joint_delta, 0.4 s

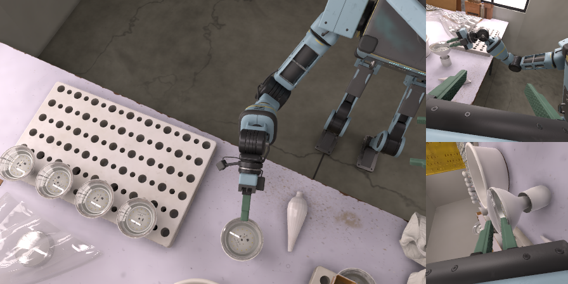R joints 76 20 -9 91 -145 62 85, 747 -266 167, 88 29 -38, -36 -11 -93, 16. L joints 89 32 -21 130 -85 76 -3, 413 58 319, 13 -92 -37, -99 -12 -5, 110. Torso joints 302. Camera 937 -174 1257, -30 -23 -93, -45 89 -8

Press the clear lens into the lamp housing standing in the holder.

R596500456431498646524502
